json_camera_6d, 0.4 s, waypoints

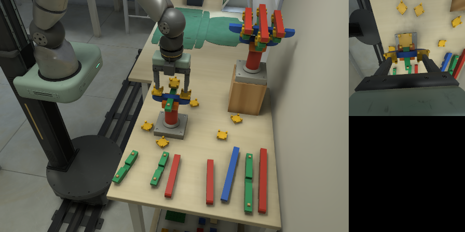R -9 -97 922, -1 71 70, 98 13 -13, 84. Base. Camera 1524, 1 -71 -70
{"arm": {"position": [-0.009, -0.097, 0.922], "rotation": [0.184, -0.692, 0.699, 0.983, 0.134, -0.126], "gripper": 0.084}, "base": [0.000, 0.000, 0.000]}

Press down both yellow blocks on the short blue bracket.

{"arm": {"position": [-0.010, -0.082, 0.936], "rotation": [0.184, -0.692, 0.698, 0.983, 0.135, -0.125], "gripper": 0.084}, "base": [0.000, 0.000, 0.000]}
